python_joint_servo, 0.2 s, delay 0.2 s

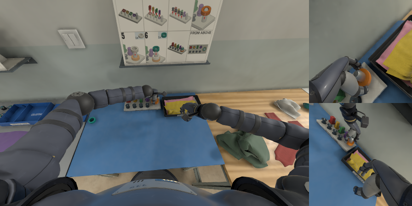R joints 48 60 -74 126 31 -62 57, 453 -189 108, 0 0 -100, 96 28 0, 39, tips 15 20 125, 24 74 126, 6 74 126, -10 40 66, -21 39 59. L joints 69 15 -97 71 41 -48 66, 632 -4 45, -2 -7 -100, -98 21 0, 51, tips 15 -13 125, 24 -78 125, 6 -78 125, -10 -43 56, -22 -42 50. Torso joints 754. Base. Head 0 52. Camera 125 0 658, 62 0 -79, 0 -100 0
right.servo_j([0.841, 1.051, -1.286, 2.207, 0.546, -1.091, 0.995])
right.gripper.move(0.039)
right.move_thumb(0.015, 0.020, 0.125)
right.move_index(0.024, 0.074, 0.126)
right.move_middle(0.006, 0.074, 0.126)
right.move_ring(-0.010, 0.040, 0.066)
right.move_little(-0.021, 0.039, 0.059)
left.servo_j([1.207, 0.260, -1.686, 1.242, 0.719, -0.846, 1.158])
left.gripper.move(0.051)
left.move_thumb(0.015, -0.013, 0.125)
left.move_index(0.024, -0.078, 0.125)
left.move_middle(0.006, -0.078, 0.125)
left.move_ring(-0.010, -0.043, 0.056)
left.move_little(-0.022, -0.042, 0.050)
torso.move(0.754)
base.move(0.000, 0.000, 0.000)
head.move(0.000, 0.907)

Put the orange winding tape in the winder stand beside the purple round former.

right.move_little(-0.022, 0.039, 0.059)
left.servo_j([1.189, 0.251, -1.686, 1.216, 0.706, -0.827, 1.156])
left.gripper.move(0.036)
left.move_thumb(0.015, -0.028, 0.123)
left.move_index(0.023, -0.071, 0.124)
left.move_middle(0.006, -0.071, 0.123)
left.move_ring(-0.011, -0.043, 0.056)
head.move(0.001, 0.907)
